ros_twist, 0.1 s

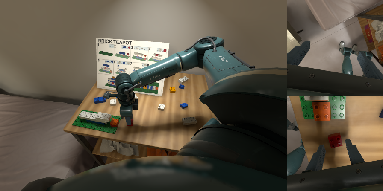R 392 -206 51, 0 0 -100, 78 -63 0, 48. L 452 363 297, 0 0 -100, 0 -100 0, 110. Base. Head -39 46. Camera 92 -51 547, 54 -44 -72, -63 -78 0

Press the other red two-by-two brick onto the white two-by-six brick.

right_twist: {linear: {x: -0.001, y: 0.000, z: -0.061}, angular: {x: 0.00, y: 0.00, z: 0.00}}
right_gripper: {position: 0.048}
left_twist: {linear: {x: 0.000, y: 0.000, z: 0.000}, angular: {x: 0.00, y: 0.00, z: 0.00}}
left_gripper: {position: 0.110}
cmd_vel: {linear: {x: 0.000, y: 0.000}, angular: {z: 0.00}}
head: {pan: 0.00, tilt: 0.00}
